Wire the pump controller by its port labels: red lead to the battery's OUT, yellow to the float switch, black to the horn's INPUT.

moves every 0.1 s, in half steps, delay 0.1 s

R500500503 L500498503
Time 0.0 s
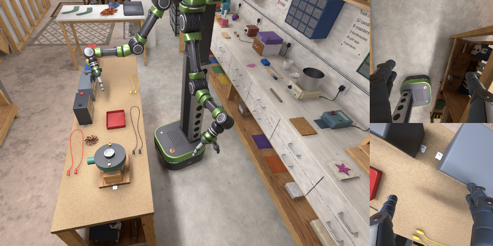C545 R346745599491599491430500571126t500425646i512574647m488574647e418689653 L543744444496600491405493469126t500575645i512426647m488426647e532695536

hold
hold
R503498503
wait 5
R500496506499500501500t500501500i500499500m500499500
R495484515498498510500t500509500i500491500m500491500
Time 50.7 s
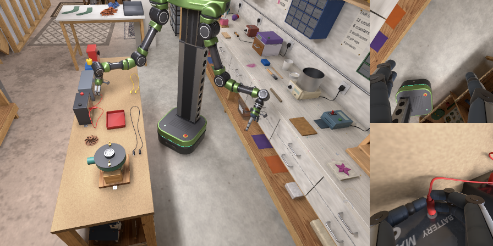C545 R339773603487589456517458411007t500485628i512506630m488511630e416723667 L642779541501600491434493425126t500575645i512426647m488426647e586730614

R494494503504496480500i500486491
R489494502
R484496501
R480496499
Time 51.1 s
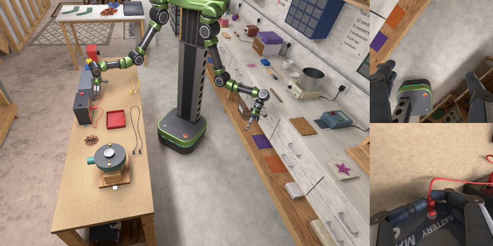C545 R340773604497590457515458410006t500485628i512506630m488511629e412719665 L642780541501600491434493425126t500575645i512426647m488426647e586730614

R477496499
R479498500
hold
hold
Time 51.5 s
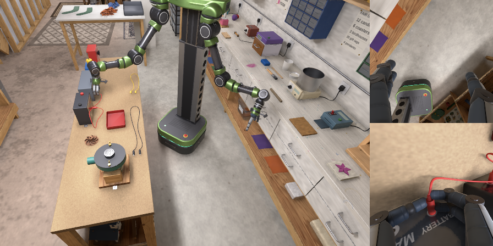C545 R338773603498591458515459410006t500485628i512506630m488511629e410718664 L642780541501600491434493425126t500575645i512426647m488426647e586730614

hold
R492498500
R499498501
R503500500
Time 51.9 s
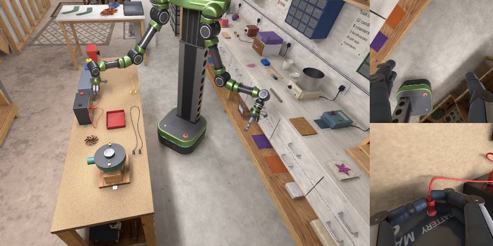C545 R338773604497591458515459410006t500486628i512506630m488511629e410718664 L642780541500600491434493425126t500575645i512426647m488426647e586730614

R504500502
R504500502
hold
hold
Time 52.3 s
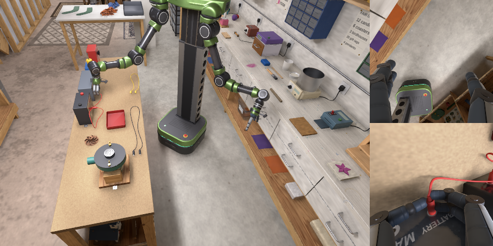C545 R338773604497590457515458410006t500486628i512506630m488511629e411719664 L641779541501600491434493425126t500575645i512426647m488426647e586730614

hold
hold
R501498501t500514491i500489493m500490494
Rt500507496i500499497m500498498
Rt500497500i500510500m500506500
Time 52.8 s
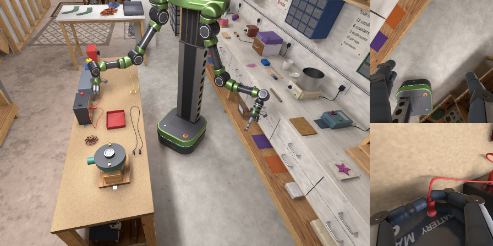C545 R339773604497590458515458410006t500485628i512506630m488511629e411719664 L642779541501600491434493425126t500575645i512426647m488426647e586730614

R500500500t500494502i500513501m500509501
Rt500493502i500512501m500509501
Rt500494502m500506501
Rt500498500i500503500m500502500
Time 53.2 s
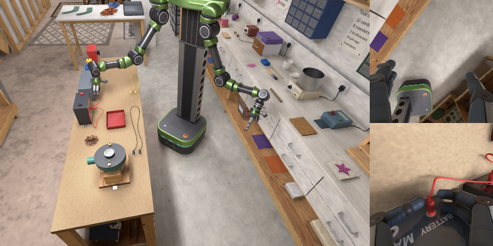C545 R339773603497590457515458410021t500480629i512518631m488518630e411718664 L642779541501600491434493425126t500575645i512426647m488426647e586730614

Ri500500499
R504494507i500499500m500499500
R513484515
R526470522498498504500
R540458529495498507500
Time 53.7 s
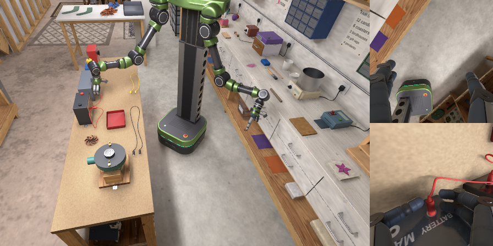C545 R339772604497591458515458410025t500478629i512520630m488520630e412719665 L642779541501600491434493425126t500575645i512426647m488426647e586730614

R552452534495490515500
R565452536497478527500
R573454536504464534500
R579458533514452539500
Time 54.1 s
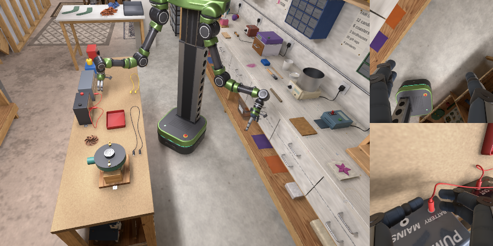C545 R347764609492589455523458412025t500478629i512520631m488520630e421727671 L642779541501600491434493425126t500575645i512426647m488426647e586730614

R582464531521446538500
R586472530527442535500
R592478530527438532500
R598484533527436527500
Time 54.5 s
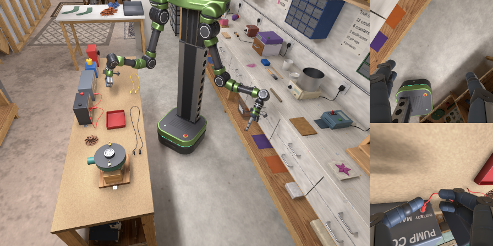C545 R359758613485590460552473419025t500478629i512520631m488520630e436735679 L642780541501600491434493425126t500575645i512426647m488426647e586730614

R602490534526434522500
R606496536523432517500
R606502536522430510500
R603506536521428502500
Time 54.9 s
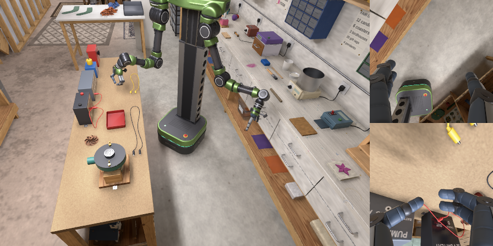C545 R379756620484594469585497447025t500478629i512520631m488520630e450739690 L642780541501600491434493425126t500575645i512426647m488426647e586730614

R598510533524428497500
R592514530524430494500
R588526528527434491500
R585542528527438489500
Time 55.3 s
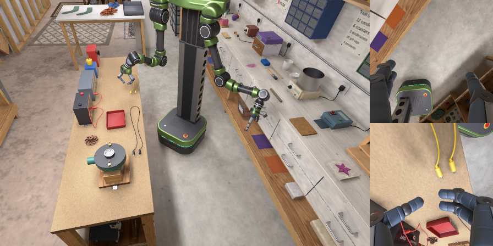C545 R396757625495598478599502487025t500478629i512520631m488520630e458741700 L642779541501600491434493425126t500575645i512426647m488426647e586730614

R568552524525452488500
R542558516516472491500
R517548506
R504530504
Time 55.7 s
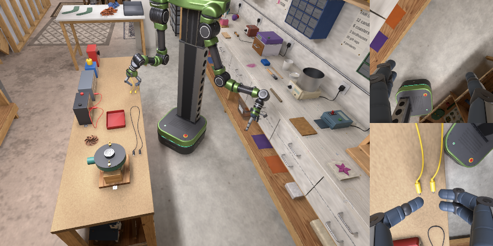C545 R409765629505600493598496517025t500478629i512520631m488520630e462740707 L642780541501600491434493425126t500575645i512426647m488426647e586730614

hold
hold
hold
R501520501
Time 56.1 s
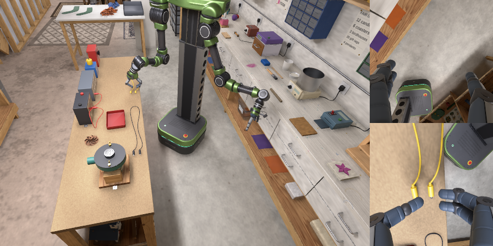C545 R409769629506600494598495518025t500478629i512520631m488520630e463740708 L642780541501600491434493425126t500575645i512426647m488426647e586730614

R504542502500502500500
R504558502
R503560503
R500552503
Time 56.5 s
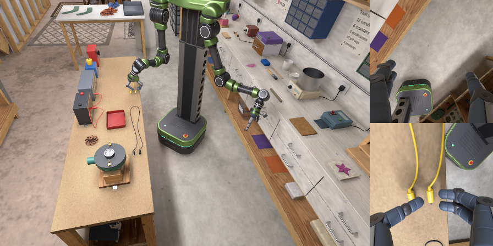C545 R410775629506600494598495517025t500478629i512520631m488520630e463740709 L642780541501600491434493425126t500575645i512426647m488426647e586730614

R500540503
R500524503
Rt500500501
Rt500503502i500495500m500495500
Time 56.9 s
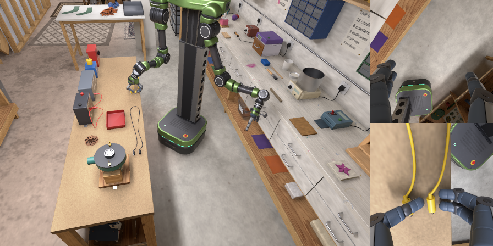C545 R410782629506600494598496517023t500480628i512520631m488520630e464740711 L642779541501600491434493425126t500575645i512426647m488426647e586730614

hold
Ri500495500
Rt500503502i500495500m500495500
Rt500503502i500495500m500495500
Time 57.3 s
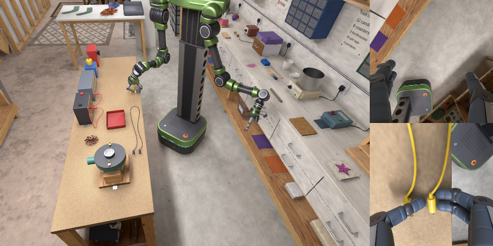C545 R410782629505600494598496517015t500483628i512515630m488515630e464740711 L642780541501600491434493425126t500575645i512426647m488426647e586730614

Ri500495500
Rt500498502i500495500m500501500
Ri500495500m500501500
Ri500495500
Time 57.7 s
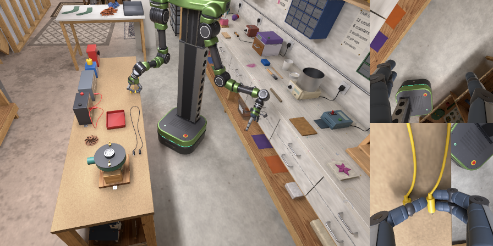C545 R410782629505600494598496517010t500485628i512510631m488513631e464740711 L642780541501600491434493425126t500575645i512426647m488426647e586730614

Ri500495500
Rt500501500i500498499m500497499
Rt500507497i500495497m500494497
Rt500511494i500492495m500490495
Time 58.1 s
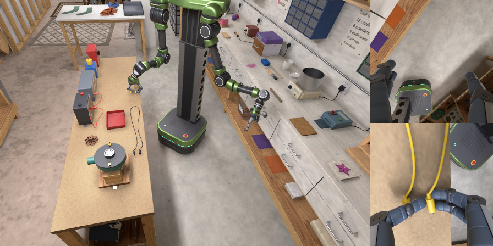C545 R410782629505600494598496517009t500484628i512508631m488513631e464740711 L642780541501600491434493425126t500575645i512426647m488426647e586730614

Rt500511494i500491495
R501506504t500510495m500491495
R500500503
R500494503
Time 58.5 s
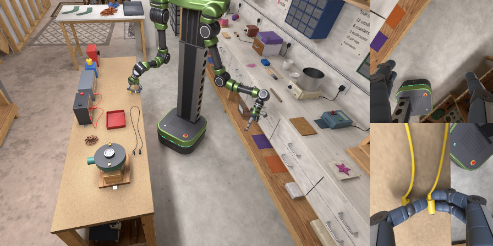C545 R410782629506600494598495517006t500486626i512508629m488511630e464740711 L642780541501600491434493425126t500575645i512426647m488426647e586730614

R500490503
R500484503
R500480503
R500476503
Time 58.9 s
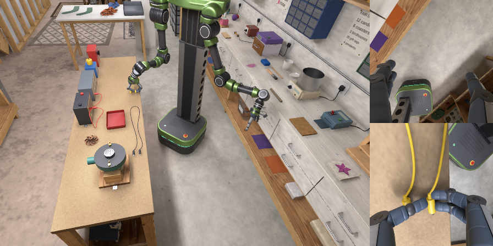C545 R410780629506600494598495517006t500487626i512508630m488512630e464740711 L642779541501600491434493425126t500575645i512426647m488426647e586730614

R499472501
R499474501
hold
hold
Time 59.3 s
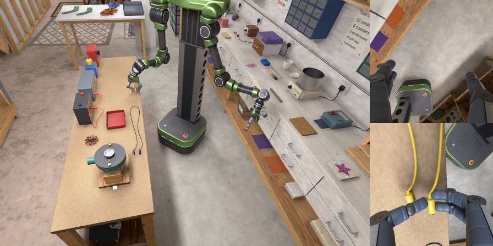C545 R410776629506600494598495517006t500487626i512508630m488512630e464740710 L642779541501600491434493425126t500575645i512426647m488426647e586730614

hold
hold
R500484503
R497466506497502500500
R480442513491512505500
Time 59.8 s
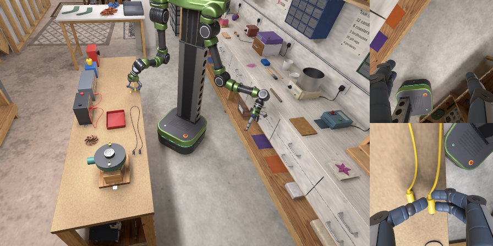C545 R410775629506600494598495517006t500487626i512508630m488512630e463740709 L642779541501600491434493425126t500575645i512426647m488426647e586730614

R458428522484524509500
R435426532477542513500
R417434540474556516500
R403446548474566516500
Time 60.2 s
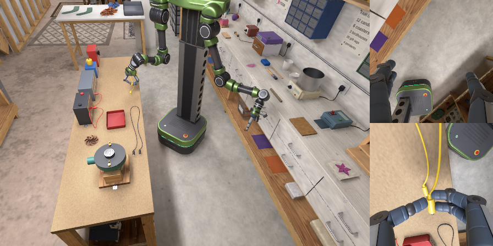C545 R403763633499599484600501501006t500487626i512508630m488512630e464740709 L642780541501600491434493425126t500575645i512426647m488426647e586730614

R394458550477572513500
R386474553480574508500
R380486552482574501500
R380502552481574491500
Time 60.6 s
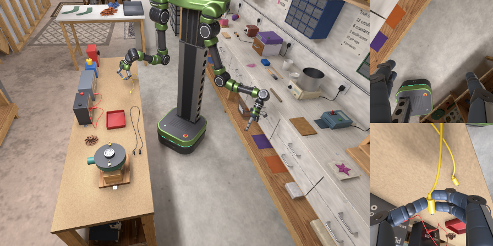C545 R384756641484595474591504459006t500487626i512508630m488512630e463740706 L642780541501600491434493425126t500575645i512426647m488426647e586730614

R384514551478572482500
R393528549477568472500
R402536546475564466500
R410544541475560461500
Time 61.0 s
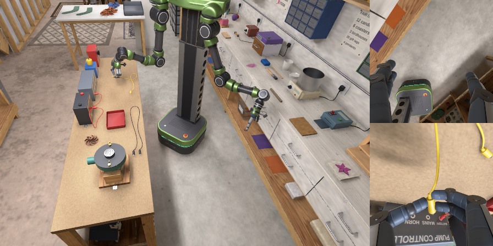C545 R364759649483593469566487426006t500487626i512508630m488512630e453740697 L642780541501600491434493425126t500575645i512426647m488426647e586730614

R415550537472556458500
R412552528478548455500
R408550521485540457500
R413538509493524471500
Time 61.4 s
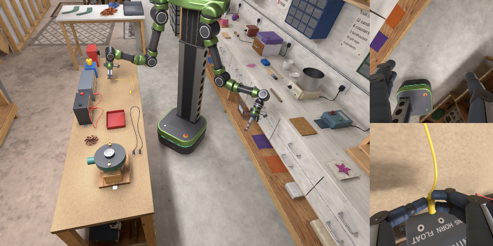C545 R351767653493591459537464414006t500487626i512508630m488512630e437738692 L642779541501600491434493425126t500575645i512426647m488426647e586730614

R429526500498512486500
R459514497
hold
R496500501500500500500
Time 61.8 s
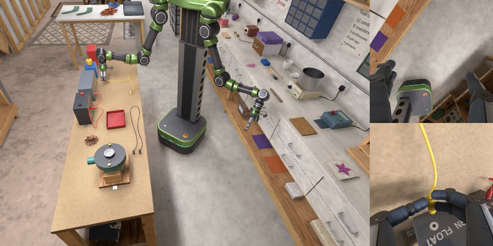C545 R339772654501590457522458412006t500487626i512508630m488512630e422732689 L642779541501600491434493425126t500575645i512426647m488426647e586730614

hold
hold
hold
R501500501
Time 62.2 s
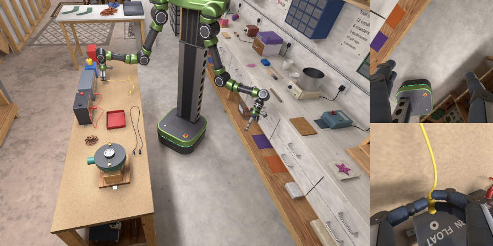C545 R338772654501590457522458412006t500487626i512508630m488512630e422732689 L642779541501600491434493425126t500575645i512426647m488426647e586730614

hold
hold
hold
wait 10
R483500496t500512494i500489494m500489495
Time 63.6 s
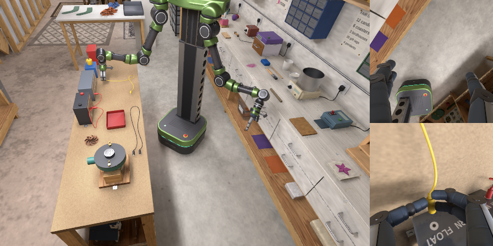C545 R338772654501590457522458412006t500487626i512508630m488512630e422732689 L642779541501600491434493425126t500575645i512426647m488426647e586730614

R469500493501502501500t500512493m500489494
R458500490
R459500491t500512493i500488493m500488493
R465500494499502501500
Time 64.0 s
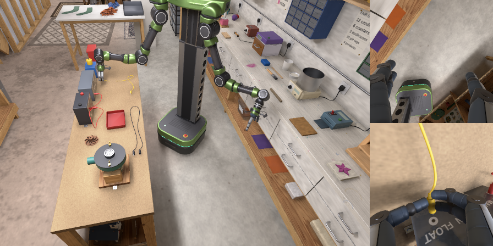C545 R333773652500590457521458412006t500487626i512508630m488512630e418730688 L642779541501600491434493425126t500575645i512426647m488426647e586730614

R472498496
R477498499
R479496498
R475498496
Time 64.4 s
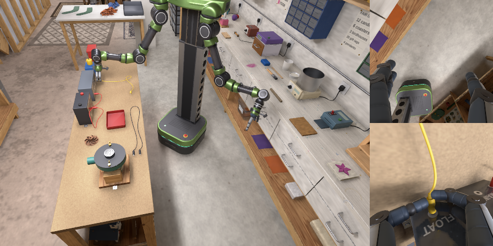C545 R329773651500590457521458412006t500487626i512508630m488512630e414728687 L642779541501600491434493425126t500575645i512426647m488426647e586730614

R472498496
hold
R480498499
hold
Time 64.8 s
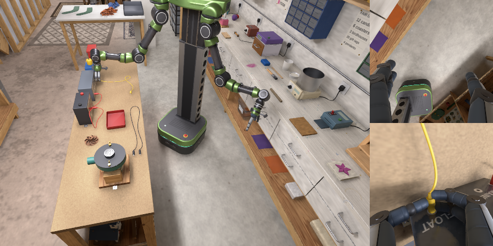C545 R328772651500590457521458412005t500487626i512508630m488511630e412726686 L642780541500600491434493425126t500575645i512426647m488426647e586730614

hold
R490500501
R499500501
R503500503
R504502502
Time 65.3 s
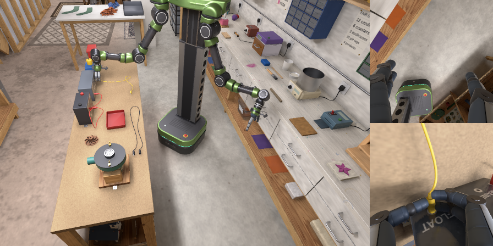C545 R328772651500590457521458412005t500487626i512508630m488511630e412727686 L642780542500600490434493425126t500575645i512426647m488426647e586730614

R504500502
R503500503
R503500503
hold
hold
